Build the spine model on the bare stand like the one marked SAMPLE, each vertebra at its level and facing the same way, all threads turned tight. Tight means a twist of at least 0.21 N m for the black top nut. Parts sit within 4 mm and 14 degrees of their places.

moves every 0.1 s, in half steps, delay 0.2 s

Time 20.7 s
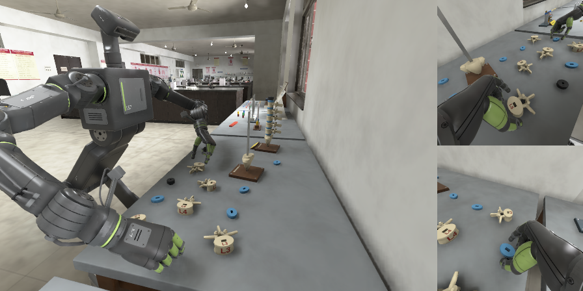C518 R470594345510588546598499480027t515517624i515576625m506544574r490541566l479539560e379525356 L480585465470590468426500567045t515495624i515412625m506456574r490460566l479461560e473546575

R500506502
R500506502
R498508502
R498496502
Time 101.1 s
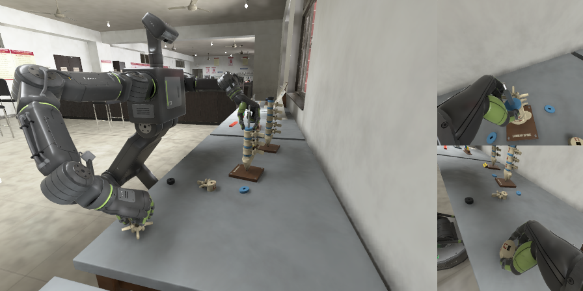C518 R445589371485592535592500538026t515518624i515574625m507544565r491541557l479541553e390504387 L531546451491591460402500521016t516475624i515433625m507455563r490457556l478458551e527509552

R554412555500490500500 L501482510t500508500i500491500m500501504r500501502l501502502
R567420568500488502500r500501499 L502462522t499506500m500502507r500502506l500501503
R574424577500484500500 L509468553500498500500t499503500i500496500m500502508l501502505
R574424577500484500500 L513490585500496500500m500500506r500501503l500500504
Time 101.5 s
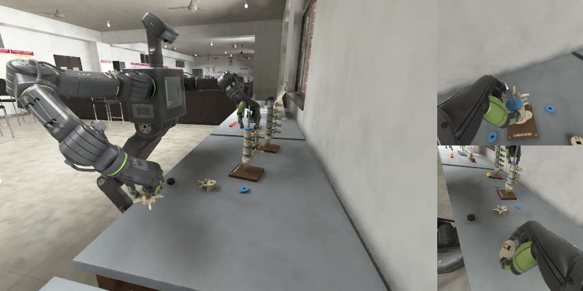C518 R454572380484593534590500543026t515518624i515574625m507545563r490542557l478542551e385501390 L532544453491591460402500521026t516482624i515426625m507456565r490458557l478459552e528509553

R574424577500486500500 L511532591498490500500m500499504r500500502l500501502e502522580
R574424577502486500500e546520481 L508570580496484500500r500500502l500500502e497540567
R574426575502486500500 L502596562494480501500e493556547
R572426575500484500500 L499606552496480502500m499500501r500500502e490566537
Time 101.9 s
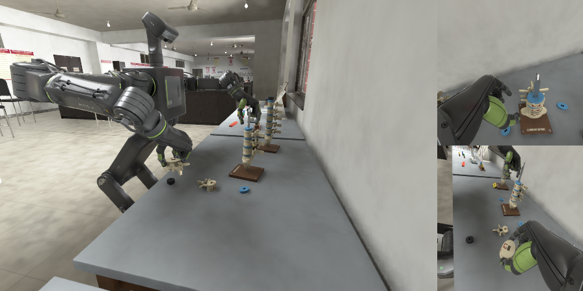C518 R470556395480593531585501553026t515518624i515574625m507545563r490542556l478542551e390501388 L535546469494591459401500516028t515483624i515423625m507456573r490459562l478460556e529509567

R572424575500484498500 L499604548496480500500r500500502l500500501e485566532
R572428577502486500500 L499606548496480500500e483564530
R574428579502486500500 L498598542496482498500l501500501e482558524
R576430579500484500500 L497586532496486498500r500500501e482552516
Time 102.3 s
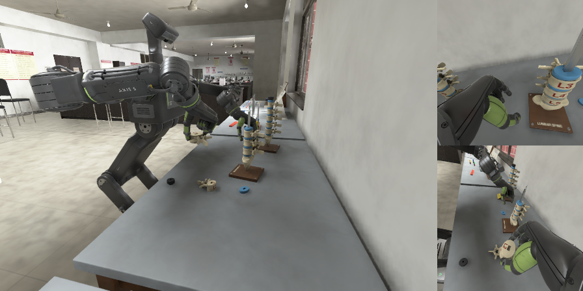C518 R486541410476593529578500563026t515518624i515574625m507545563r490542556l478542551e404507383 L535569479499589455400500501028t515483624i515424625m506456574r490459565l478460558e527523576

R576432579500484500500 L498566520498492500500
R576436579500486498500 L499544512500496500500l500501501
R579440582500484498500 L499522506
R581444584500484500500t499515498e625476542 L496506502e500504498
